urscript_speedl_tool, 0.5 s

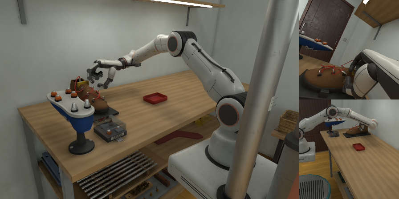R -270 339 1003, -42 77 -48, -73 -60 -33, 8, tips 25 45 155, 25 88 157, 9 61 106, -15 57 94, -30 55 84. Base. Camera 445, 2 37 93, 100 -4 0

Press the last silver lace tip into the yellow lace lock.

speedl(in_tool([-0.002, 0.015, 0.018, -0.09, 0.00, -0.02]), a=5)
rq_move(253)
set_thumb([0.000, 0.009, -0.001])
set_index([0.000, -0.007, -0.003])
set_middle([0.000, 0.001, -0.011])
set_ring([0.001, 0.000, -0.011])
set_little([0.001, 0.002, -0.009])
set_base([0.000, 0.000, 0.000])
